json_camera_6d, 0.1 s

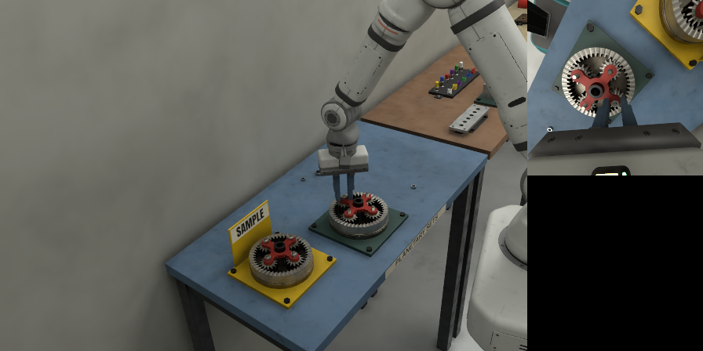R 195 46 1256, 11 84 54, -99 10 4, 19. Base. Camera 814, -11 -83 -54
{"arm": {"position": [0.195, 0.046, 1.256], "rotation": [0.018, 0.538, -0.843, -0.994, 0.102, 0.044], "gripper": 0.019}, "base": [0.000, 0.000, 0.000]}

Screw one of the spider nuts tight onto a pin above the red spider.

{"arm": {"position": [0.196, 0.045, 1.255], "rotation": [0.073, 0.531, -0.844, -0.991, 0.135, -0.001], "gripper": 0.008}, "base": [0.000, 0.000, 0.000]}
